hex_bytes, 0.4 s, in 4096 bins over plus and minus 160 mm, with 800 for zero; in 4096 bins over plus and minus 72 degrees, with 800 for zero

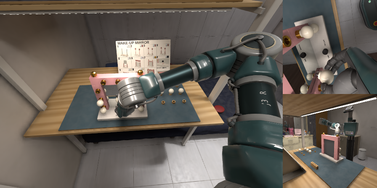R -100 395 355, -59 38 72, 29 92 -25, 26, tips 15 25 124, 23 66 125, 6 65 125, -10 42 56, -22 42 51. Base. Head -17 45. Camera 590, 0 71 71, 100 0 0

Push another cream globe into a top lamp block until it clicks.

4F56C5A6E83F771627E0C800800800800800800800800800800800800800800800800800800800800
